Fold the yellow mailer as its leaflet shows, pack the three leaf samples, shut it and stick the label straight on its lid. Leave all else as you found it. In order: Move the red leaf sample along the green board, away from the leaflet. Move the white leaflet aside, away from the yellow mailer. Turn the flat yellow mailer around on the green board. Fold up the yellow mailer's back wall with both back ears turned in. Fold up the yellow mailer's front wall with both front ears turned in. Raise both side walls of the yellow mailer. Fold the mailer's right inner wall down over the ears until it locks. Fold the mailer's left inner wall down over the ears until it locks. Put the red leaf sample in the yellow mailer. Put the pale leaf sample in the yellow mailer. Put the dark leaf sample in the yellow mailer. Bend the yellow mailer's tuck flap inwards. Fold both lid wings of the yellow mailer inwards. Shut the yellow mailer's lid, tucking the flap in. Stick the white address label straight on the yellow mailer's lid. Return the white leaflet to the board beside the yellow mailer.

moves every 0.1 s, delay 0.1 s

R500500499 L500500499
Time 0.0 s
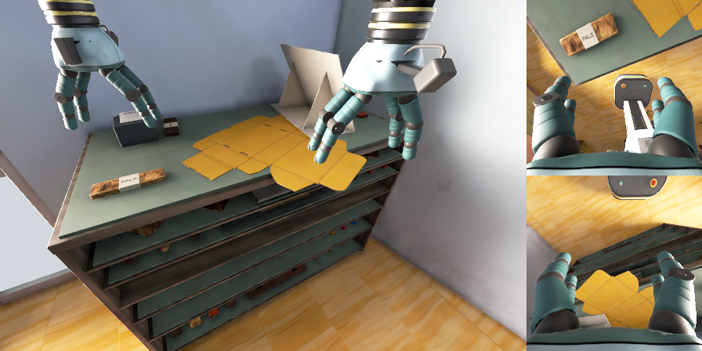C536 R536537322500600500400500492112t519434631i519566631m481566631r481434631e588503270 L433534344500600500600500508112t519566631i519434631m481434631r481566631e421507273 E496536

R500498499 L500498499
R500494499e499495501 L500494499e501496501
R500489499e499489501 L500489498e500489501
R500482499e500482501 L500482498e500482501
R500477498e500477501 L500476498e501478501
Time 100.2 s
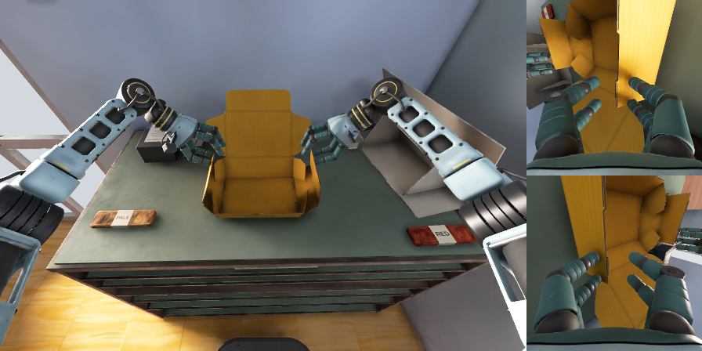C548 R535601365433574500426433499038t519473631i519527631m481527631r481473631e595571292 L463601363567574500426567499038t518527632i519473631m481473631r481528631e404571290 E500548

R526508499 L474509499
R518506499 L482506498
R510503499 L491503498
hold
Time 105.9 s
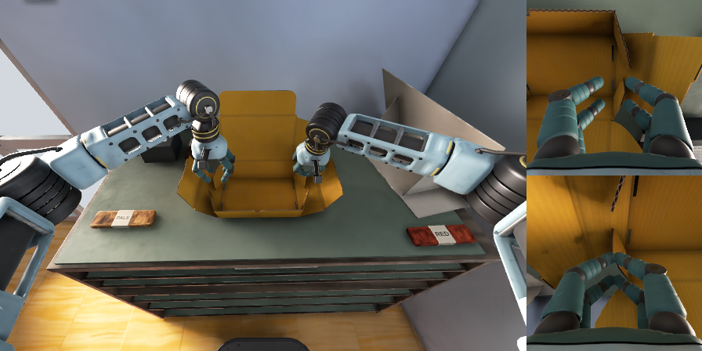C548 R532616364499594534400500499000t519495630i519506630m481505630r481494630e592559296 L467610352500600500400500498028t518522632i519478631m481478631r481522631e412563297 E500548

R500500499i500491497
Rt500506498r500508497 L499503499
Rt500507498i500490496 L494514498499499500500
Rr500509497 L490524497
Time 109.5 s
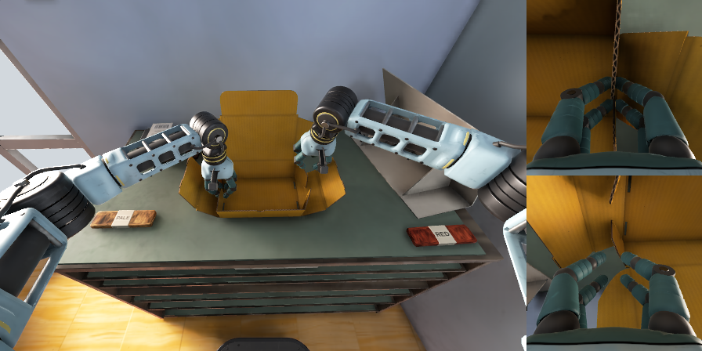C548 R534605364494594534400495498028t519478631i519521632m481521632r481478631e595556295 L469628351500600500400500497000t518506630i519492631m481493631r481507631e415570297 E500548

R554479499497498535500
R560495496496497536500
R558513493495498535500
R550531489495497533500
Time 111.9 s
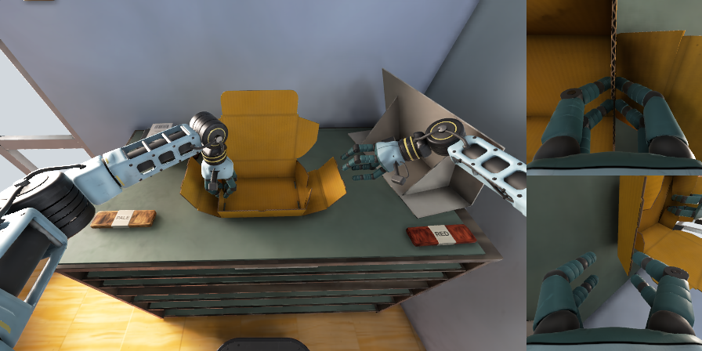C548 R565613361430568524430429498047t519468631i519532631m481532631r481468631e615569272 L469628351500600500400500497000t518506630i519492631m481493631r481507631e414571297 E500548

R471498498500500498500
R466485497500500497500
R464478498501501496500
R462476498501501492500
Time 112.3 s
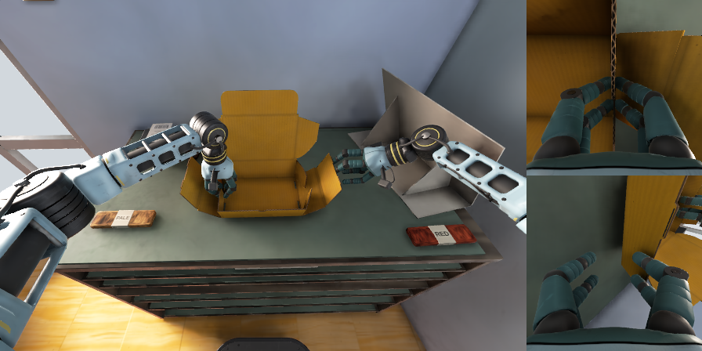C548 R557616361431569524429430498047t519468631i519532631m481532631r481468631e614570273 L469628351500600500400500497000t518506631i519492631m481493631r481507631e414570297 E500548

R461478498502501489500 L500500499
R464484497502501487500 L506502500502500500500
R468490498503502488500 L512504500505500501500
R472494498503502489500 L516508500509500501500
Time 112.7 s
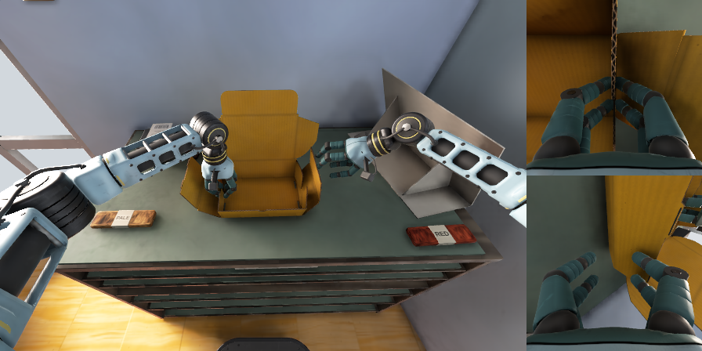C548 R545609360439575526422438498047t519468631i519531631m481532631r481468631e612566277 L469628351500600500400500497000t518506631i519492631m481493630r481507631e415571297 E500548

R474496498502501489500i500501500 L517511500513500501500
R475497498502501489500 L514513499513500500500
R474498498502501488500 L509514499512500500500
R474502498504502481500i500502501 L505510499
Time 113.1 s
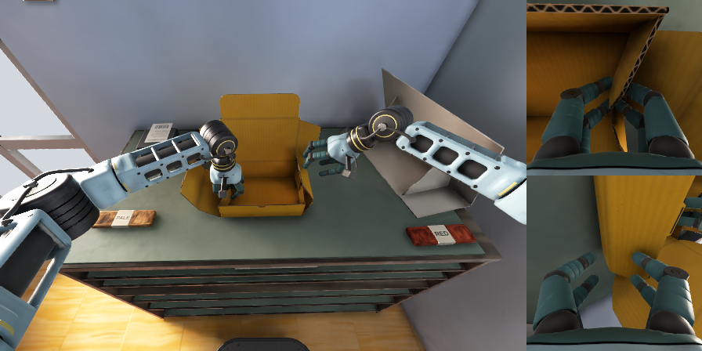C548 R536608360450582529414449497047t519468631i519531631m481532631r481468631e608564282 L474630352499599512400499497000t518506631i519492631m481493631r481508631e415572297 E500548

R474506497507502475500
R477512496513504473500 L501504499
R480518496519505476500i500501500
R486526496523506485500
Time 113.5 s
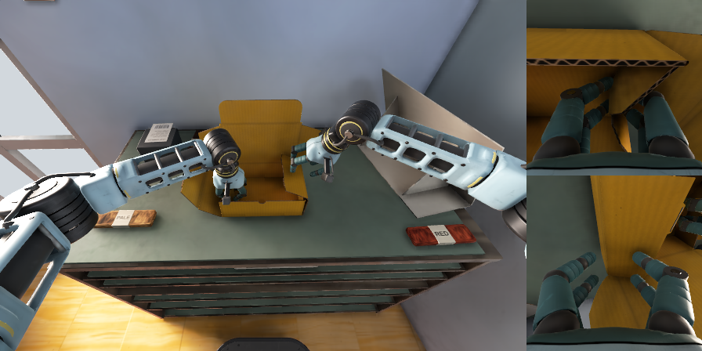C548 R528610360472589536404472497047t519468631i519532631m481532631r481468631e601562290 L476632352498598518400499497000t518507631i519492631m481493631r481508631e415573297 E500548

R491530495524505494500e499515498
R496524495518503499500e503514495
R498514496510501501500e503508496
hold
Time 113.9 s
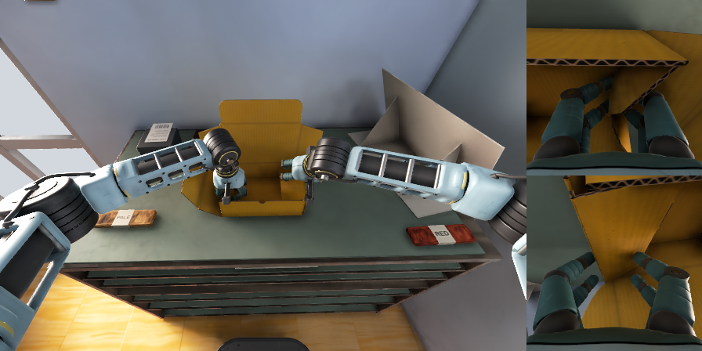C548 R525618359486580559401485498048t519468631i519533631m481532631r481468631e600565291 L476632352499598518400499497000t518507631i519492630m481493631r481508631e415573297 E500548

hold
hold
hold
R499505501503500499500t500506500m500495500r500505500
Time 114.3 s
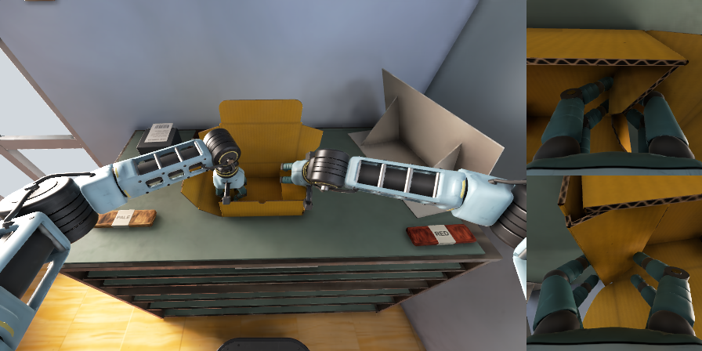C548 R525619359486578561401484497048t519468631i519533631m481532631r481468631e600566290 L476632352499598518400499497000t518507631i519492630m481493631r481508631e415573297 E500548

R498508502506501498500e496512500
R498511501507501497500t500506500m500495500r500505500e496518498
R500512500507501497500t500500499m500495500r500505500e497521496
R502511500506501497500m500494500r500505500e498519495
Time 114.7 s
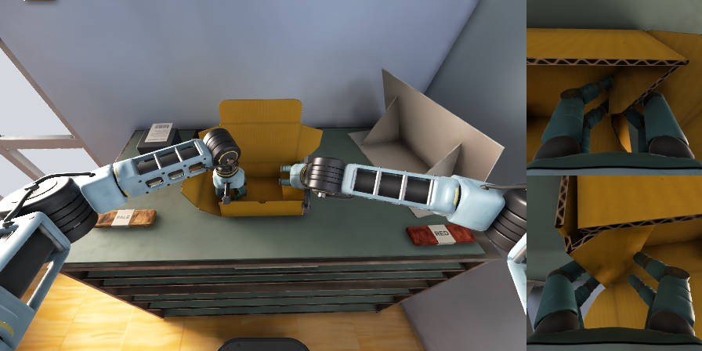C548 R524621359488574566401486497044t519473632i519533631m481528631r481473631e599568290 L476632352499598518400499497000t518507631i519492630m481493631r481508631e415573297 E500548

R503511499504501497500m500494500r500505500e498515496
R504509500503500497500t500499500m500494500r500505500e499512496
R504509500501500497500m500494500r500505500e498510497
R504508500501500497500m500494500r500505500e498510497
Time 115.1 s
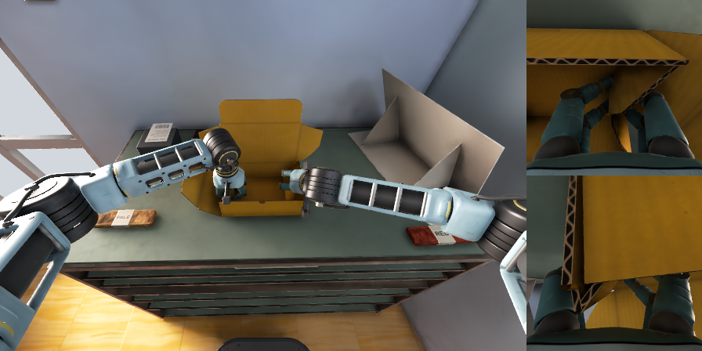C548 R525624359490572569401489497046t519472631i519533631m481521631r481478631e599574289 L476632352499598518400499497000t518507631i519492630m481493631r481508631e415573297 E500548

R504507500500500497500m500494500r500505500e498509498
R504507500500500496500m500499500r500505500e499507498
R504508500500500496500r500505500
R504509500500500496500r500505500
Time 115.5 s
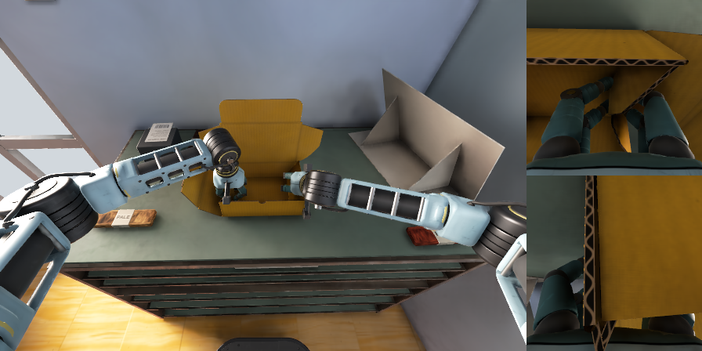C548 R527627359493572569400493497046t519471631i519533631m481518632r481484631e599576288 L476632352499598518400499497000t518507631i519492630m481493631r481508631e415573297 E500548

R503509500500500495500r500505500
R503510500500500494500t500503500i500495499m500493498r500504498
R503512500500501494500t500507499i500489498m500487496r500509496
R502513500500501494500t500510498i500484497m500482494r500514494
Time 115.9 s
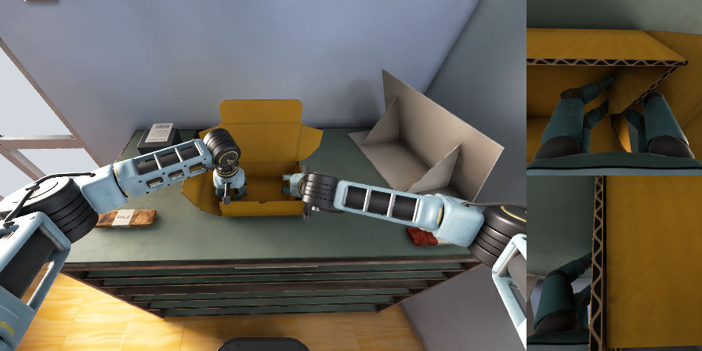C548 R527628360496572570400498497043t519473631i519532631m481520631r481487631e598577288 L476632353499598518400499497000t518506631i519492631m481493631r481508631e416573297 E500548

R502513500500500493500i500486497m500483494r500513494
R502514500501500492500
R502514500502500492500
Ri500496499
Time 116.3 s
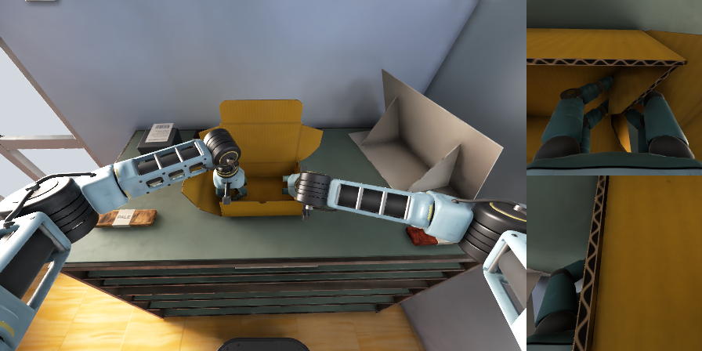C548 R528629360503573568400507498023t519481629i519520629m481513630r481488630e595578291 L476632353499598519400499497000t518506631i519492631m481493631r481508631e416573298 E500548

R501512500503499497500m500490496
hold
hold
hold
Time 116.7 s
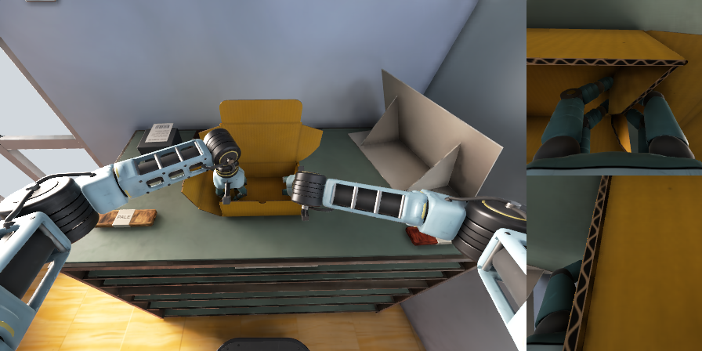C548 R528629360506574567401511498020t519482629i519517628m481510629r481488630e593578292 L476632353499598518400499497000t518506631i519492630m481493631r481508631e416573298 E500548

hold
hold
R502508501504499505500
R502505501504499508500t500504498i500493498m500487493r500519491
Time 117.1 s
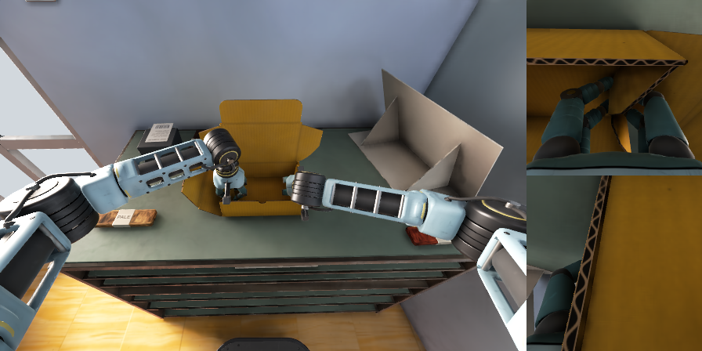C548 R528630360507574567401511498020t519482629i519517628m481509629r481488630e593578292 L476632353499598518400499497000t518506631i519492630m481493631r481508631e416573298 E500548

R502503501503499509500t500507497i500489496m500484491r500522489
R502501501502498508500m500484491r500523489
R502501501502498506500t500503499m500484491
Ri500497499
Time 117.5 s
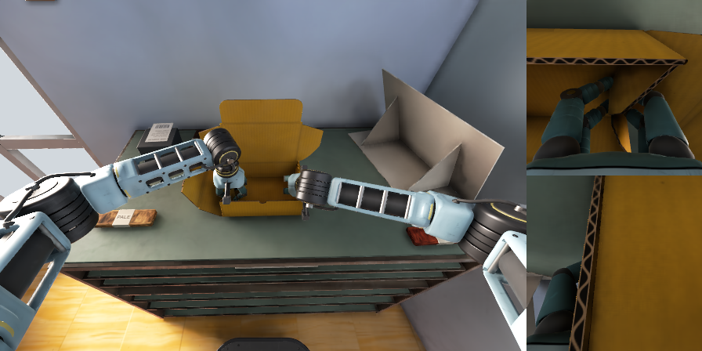C548 R528629360501575566400503499007t519487627i519510626m481508629r481489630e595578290 L476632353499598518400499497000t518506631i519492630m481493631r481508631e416573297 E500548

R501501500i500498499
hold
R501501500
hold
R501503500503498500500t500500501i500501500m500486492r500519490
R501507501504498497500t500499501i500502501m500488493r500518491
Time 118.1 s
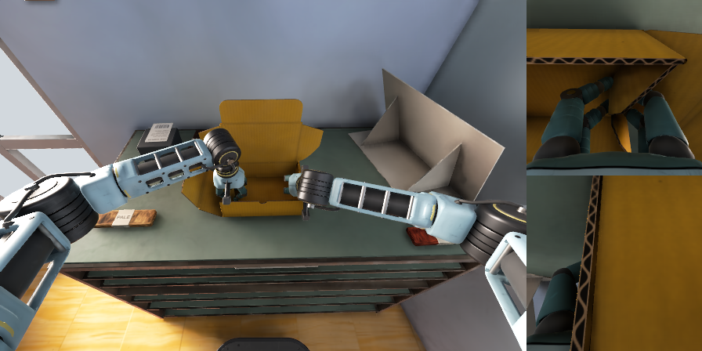C548 R528629359500575567400501499007t519487627i519510626m481508629r481489630e596578289 L476632352499598518400499497000t518506631i519492630m481493631r481508631e415573297 E500548

R501510501504497496500t500498500i500503501m500489494r500516492
R500513501504497496500t500498500i500503501m500490495r500516493
Rt500498500i500503501m500491495r500515493
R501513501504498499500t500498501i500503501m500491496
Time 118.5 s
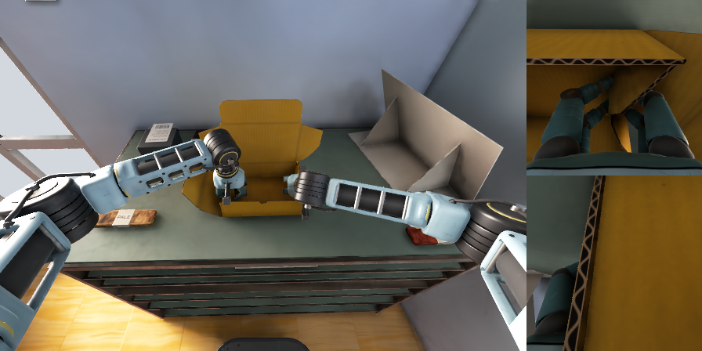C548 R528630360504574567400506498012t519485627i519513627m481508628r481488630e594578291 L476632353499598518400499497000t518506631i519492630m481493631r481508631e416573298 E500548

R501513501m500492496r500514494
hold
hold
R501501501500500500500 L501501501
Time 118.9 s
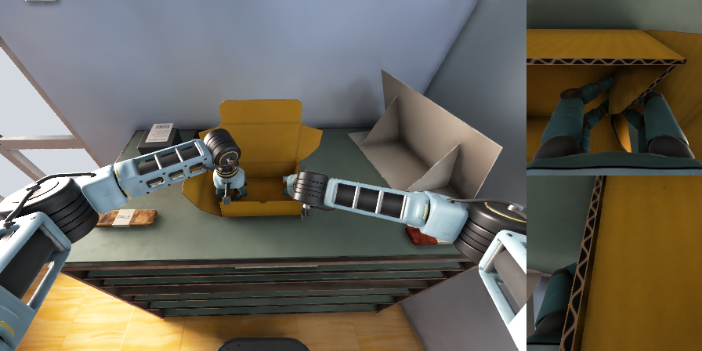C548 R528630360504574567400507498016t519483628i519515627m481508628r481488630e594578291 L476632353499598518400499497000t518506631i519492630m481493631r481508631e416573298 E500548

hold
hold
L500501500
hold
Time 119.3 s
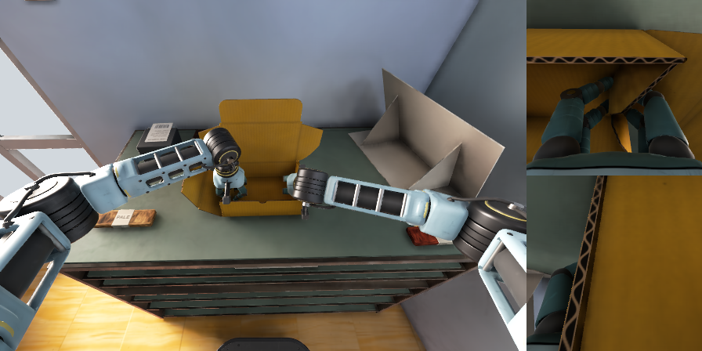C548 R528629360505575566400508499016t519483628i519515628m481509629r481488630e593578291 L476632352499598518400499497000t518507631i519492630m481493631r481508631e415573297 E500548

Rm500492496
Ri500501500
R500503500
R500508500504498501500t500499500
R500514500506497501500
R500515500506497501500
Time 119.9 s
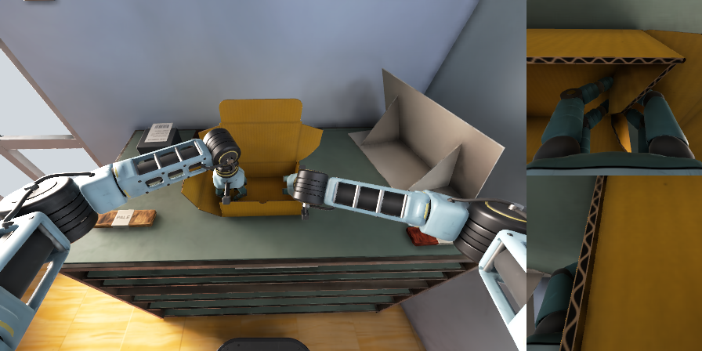C548 R528629360505574567400507499017t519483628i519516628m481509628r481488630e593578290 L476632352499598518400499497000t518507631i519492631m481493631r481508631e415573297 E500548

R501515500
hold
Rm500493497
hold
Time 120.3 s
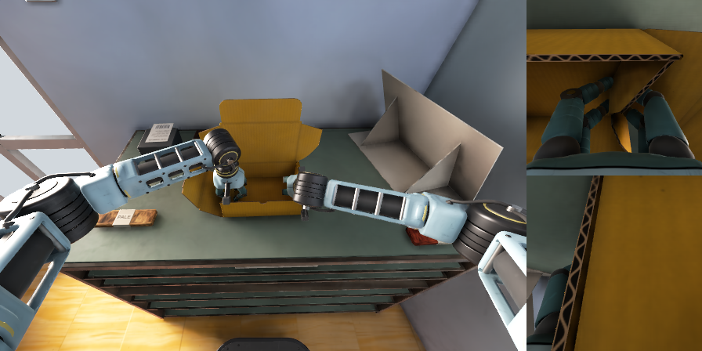C548 R527630360504574568400508498018t519482628i519516628m481508628r481487630e593579291 L476632353499598518400499497000t518507631i519492630m481493631r481508631e416573298 E500548

hold
Lt502493497i499513494m499512494r499488494
hold
R502511500t500502500i500498500m500491496r500517493
R502506500505497503500t500502499i500497499r500518492
R502503500m500490495
R502503500
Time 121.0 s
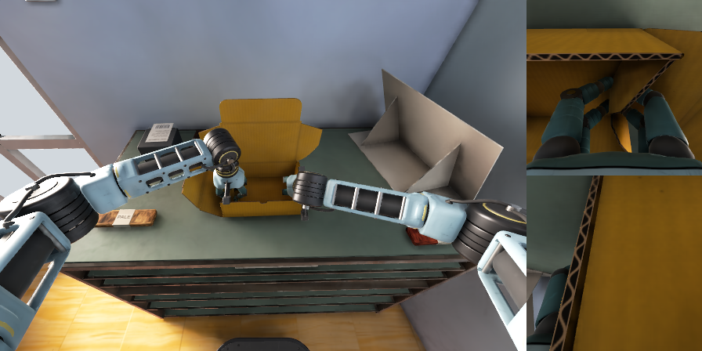C548 R527630360504574567400507498015t519483628i519515627m481508628r481487630e594579291 L476632353499598518400499497000t519507631i519492630m481492631r481507630e416573298 E500548

R502503500
hold
hold
hold
hold
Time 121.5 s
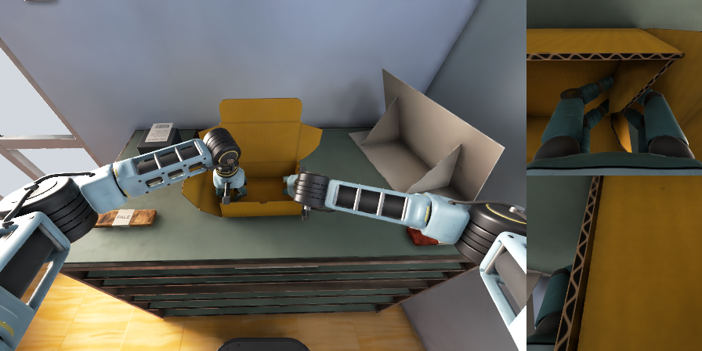C548 R528630360504573568400506498013t519484627i519513627m481508628r481487630e594579290 L476632352499598518400499497000t518507631i519492630m481492630r481507630e415573297 E500548

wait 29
Lt500492497r500489495
hold
hold
L501500501t500496499i500507497m500506497r500494498
L500499501t501500500i500499500m500499500r500499500
L499497501t501502500i500498500m500498500r500502500
L497493500t500504500i500496500m500496500r500504500
L494484499t500511500i500490500m500490500r500511500
L492475499t500524499i500478500m500478500r500525499
